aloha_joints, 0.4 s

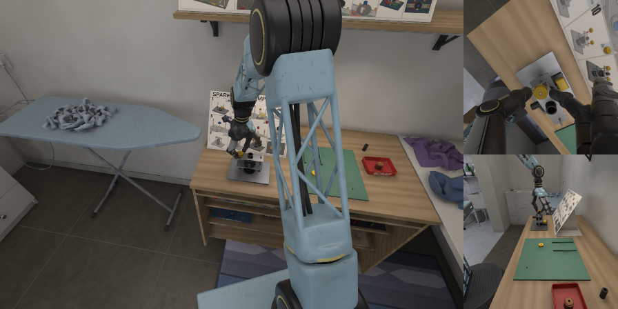R joints -1 33 -5 105 4 42 52, 705 -27 931, 0 0 -100, 54 -84 0, 32, tips 0 -29 176, 30 106 172, 0 26 178, -30 103 173. Torso joints 485. Camera 19 184 1638, 68 -17 -71, -24 -97 0
[-0.019, 0.571, -0.079, 1.839, 0.069, 0.734, 0.904, 0.21, 0.000, -0.029, 0.176, 0.030, 0.106, 0.172, 0.000, 0.026, 0.178, -0.030, 0.103, 0.173, 0.485]

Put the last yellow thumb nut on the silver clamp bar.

[-0.020, 0.561, -0.080, 1.837, 0.068, 0.746, 0.904, 0.25, 0.000, -0.032, 0.176, 0.030, 0.121, 0.161, 0.000, 0.030, 0.178, -0.030, 0.124, 0.157, 0.485]
